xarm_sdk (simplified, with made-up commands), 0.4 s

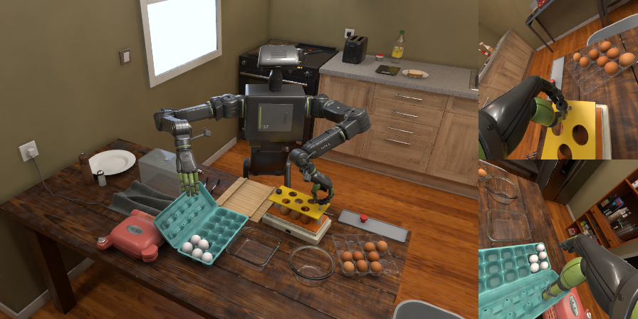R 523 -352 1055, 0 1 -100, 96 30 0, 96, tips 15 -12 123, 21 106 124, 4 106 125, -13 107 122, -28 104 102. L 482 172 949, -1 0 -100, -1 -100 0, 19, tips 16 -29 124, 24 -65 125, 7 -63 125, -10 -43 56, -22 -42 51. Base. Camera 1746 -165 1910, -86 0 -52, -1 100 1
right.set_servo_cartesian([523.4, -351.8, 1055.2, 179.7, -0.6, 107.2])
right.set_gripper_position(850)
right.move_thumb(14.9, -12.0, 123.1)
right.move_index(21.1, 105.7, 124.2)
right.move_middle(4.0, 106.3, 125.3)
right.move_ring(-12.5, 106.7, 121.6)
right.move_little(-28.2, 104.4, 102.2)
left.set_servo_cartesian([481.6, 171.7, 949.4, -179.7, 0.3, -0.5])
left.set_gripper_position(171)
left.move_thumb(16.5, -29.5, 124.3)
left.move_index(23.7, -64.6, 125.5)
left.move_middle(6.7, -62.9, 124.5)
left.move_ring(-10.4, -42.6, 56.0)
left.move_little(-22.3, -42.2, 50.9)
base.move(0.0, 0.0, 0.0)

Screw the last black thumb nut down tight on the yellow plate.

right.set_servo_cartesian([523.2, -351.3, 1055.4, 179.8, -0.5, 107.2])
left.set_servo_cartesian([481.7, 171.4, 944.0, -179.8, 0.3, -0.3])
left.set_gripper_position(39)
left.move_thumb(16.5, -45.5, 119.3)
left.move_index(22.1, -53.8, 122.4)
left.move_middle(6.5, -58.0, 122.6)
left.move_ring(-10.7, -43.0, 56.5)
left.move_little(-22.0, -42.3, 50.8)
